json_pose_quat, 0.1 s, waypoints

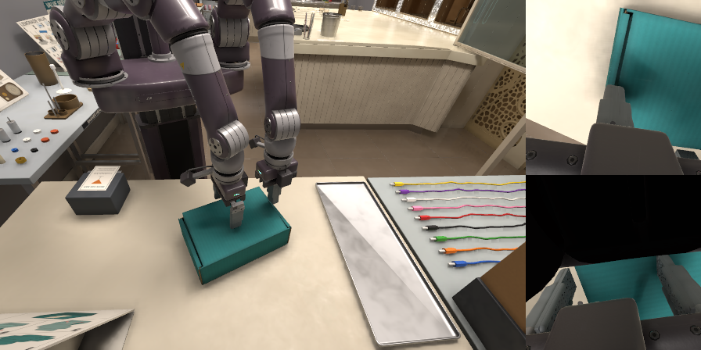R 439 -9 103, -10 0 -99, 99 -3 -10, 93. L 470 113 112, 0 0 -100, -3 -100 0, 0. Base. Camera 841 -179 581, -63 43 -64, 52 85 6
{"right": {"position": [0.439, -0.009, 0.103], "rotation": [0.036, -0.716, -0.696, 0.038], "gripper": 0.093}, "left": {"position": [0.470, 0.113, 0.112], "rotation": [0.000, 1.000, -0.013, -0.002], "gripper": 0.000}, "base": [0.000, 0.000, 0.000]}

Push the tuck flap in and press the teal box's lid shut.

{"right": {"position": [0.439, -0.010, 0.094], "rotation": [0.038, -0.716, -0.696, 0.039], "gripper": 0.094}, "left": {"position": [0.471, 0.113, 0.111]}, "base": [0.000, 0.000, 0.001]}
